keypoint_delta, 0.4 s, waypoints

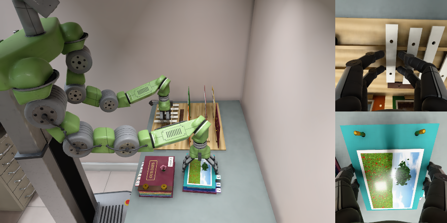R 92 875 760, 1 100 -1, 99 -1 -14, 126, tips 18 -76 145, 18 76 145, -18 76 145, -18 -77 145. L -72 871 1152, 0 100 0, 9 0 100, 26, tips 18 21 147, 18 -21 146, -18 -21 147, -18 21 146. Base. Camera 904, -4 57 82, 100 7 0

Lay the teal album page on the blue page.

R500510500505501500495500501t500516505i500479506m500479506r500523507 L500500500500500505499500496t500499500i500501500m500501500r500500500 B500500500
